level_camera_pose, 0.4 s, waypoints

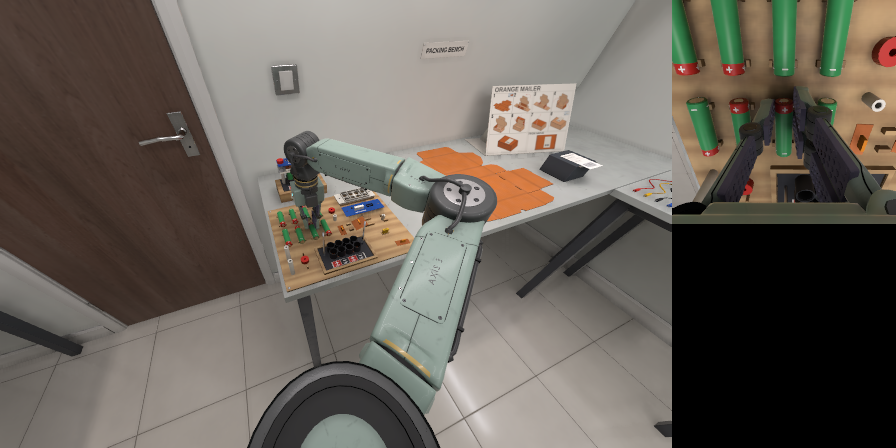R -80 492 515, 0 100 0, 94 0 35, 18. Base. Head 4 44. Camera 517, 0 70 72, 100 0 0
R480623379500600500594500535018 B500500500 E500500

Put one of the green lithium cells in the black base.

R484610374475594521586512550010 E499500
